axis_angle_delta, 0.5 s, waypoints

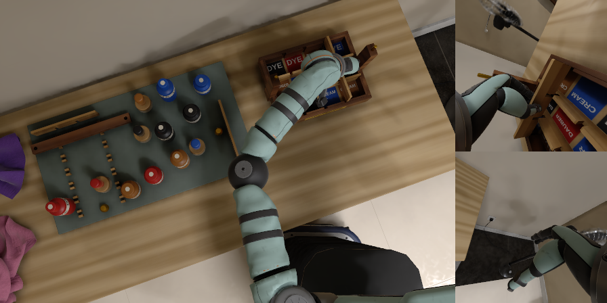R 418 -405 1052, 0 0 -100, 96 -30 0, 81, tips 13 -10 103, 18 89 104, 3 90 105. L 681 58 878, 28 4 -96, -25 97 -3, 1, tips 13 -30 104, 18 -44 106, 4 -44 105. Base. Camera 315 356 1978, 12 0 -99, 1 -100 0

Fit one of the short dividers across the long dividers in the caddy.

right position: 0.0 0.0 0.0
left position: 0.0 0.0 -0.6; rotation: 0.36 -0.93 -0.01 3.0; gripper: 0.0; thumb: 0.0 -1.2 -0.4; index: -0.1 0.8 -0.3; middle: 0.0 0.4 -0.1
base: 0.0 0.0 0.0
